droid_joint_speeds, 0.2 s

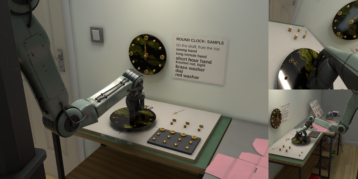R joints 28 9 93 20 -71 -35, 593 -174 892, 0 0 -100, 99 10 0, 13, tips 22 33 129, 23 79 131, 8 52 89, -14 49 79. Torso joints 768. Base. Camera -572 -467 1517, 90 22 -38, 23 -97 -2

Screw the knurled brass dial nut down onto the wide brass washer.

[0.20, 0.35, -0.47, 0.68, -0.56, -1.43, 0.88, 0.000, 0.000, 0.000, 0.000, 0.000, 0.000, 0.000, 0.000, 0.000, 0.000, 0.000, 0.000, 0.000, 0.000, 0.000, 0.00]
